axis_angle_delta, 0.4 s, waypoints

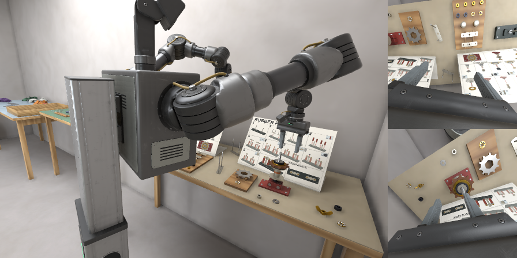R 587 -228 214, 0 0 -100, -8 100 0, 54. L 561 176 317, 0 0 -100, 0 100 0, 110. Base. Camera -195 -588 488, 58 77 -27, 80 -59 5

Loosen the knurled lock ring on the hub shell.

right position: 0.2 3.1 -4.4; rotation: 0.02 0.01 -1.00 6.5
left position: 0.0 0.0 0.0
base: 0.0 0.0 0.0
